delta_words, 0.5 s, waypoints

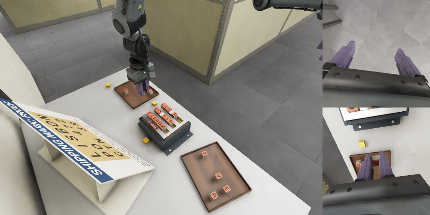R -84 449 498, 0 100 0, -73 0 -68, 19. L 665 344 607, 0 100 0, 50 0 87, 94. Camera 561, -1 74 67, 100 2 0

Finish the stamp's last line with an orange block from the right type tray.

R right 129 up 27 near 114 cw 2 close 10 L right 0
